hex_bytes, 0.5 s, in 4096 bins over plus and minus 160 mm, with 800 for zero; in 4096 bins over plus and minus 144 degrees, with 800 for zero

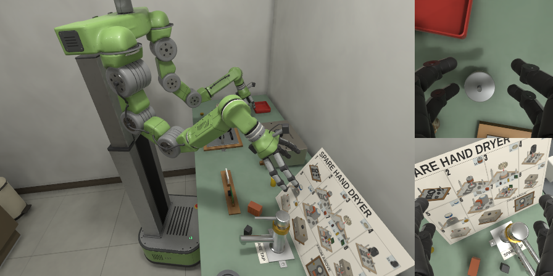R 218 490 504, 66 71 -24, -34 0 -94, 126, tips 18 -74 147, 18 74 147, -18 74 147, -18 -74 147. L 225 706 1343, 37 92 9, 23 1 -97, 63, tips 18 40 147, 18 -40 147, -18 -40 147, -18 40 147. Base. Camera 807, -5 58 82, 100 8 0

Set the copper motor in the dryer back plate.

8017FE8048008008000008008008008008008008008008008008008006D674677D7C97FE87D7E3800800800800800800800800800800800800800800800
